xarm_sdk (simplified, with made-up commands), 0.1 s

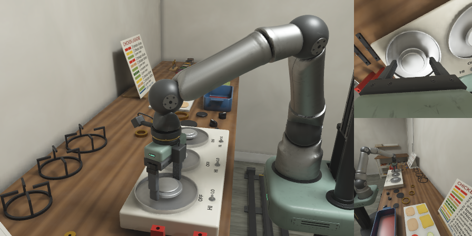R 419 373 87, 0 0 -100, -34 -94 0, 89. Base. Camera 277 986 518, 17 -91 -38, -98 -19 1
arm.set_servo_cartesian([419.2, 372.6, 86.9, 180.0, -0.1, -20.1])
arm.set_gripper_position(685)
base.move(0.0, 0.0, 0.0)

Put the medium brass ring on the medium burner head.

arm.set_servo_cartesian([422.9, 358.9, 107.9, 180.0, -0.1, -20.2])
base.move(0.0, -0.1, 0.0)
